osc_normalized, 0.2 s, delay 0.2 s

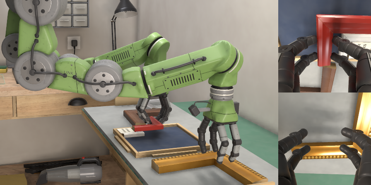R 512 -350 944, -1 0 -100, -7 100 0, 60, tips 18 -38 146, 18 38 146, -18 38 147, -18 -38 146. L 473 28 926, 0 0 -100, -100 0 0, 23, tips 18 19 146, 18 -19 146, -18 -19 146, -18 19 146. Base. Camera -57 -1347 1369, 32 92 -23, 95 -32 2

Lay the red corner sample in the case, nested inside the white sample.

[0.000, 0.000, 0.000, 0.000, 0.000, 0.000, 0.04, 0.000, 0.000, 0.000, 0.000, 0.000, 0.000, 0.000, 0.000, 0.000, 0.000, 0.000, 0.000, -0.003, 0.001, -0.090, 0.000, 0.000, 0.000, 0.88, 0.000, 0.000, 0.000, 0.000, 0.000, 0.000, 0.000, 0.000, 0.000, 0.000, 0.000, 0.000, 0.000, 0.000, 0.000]
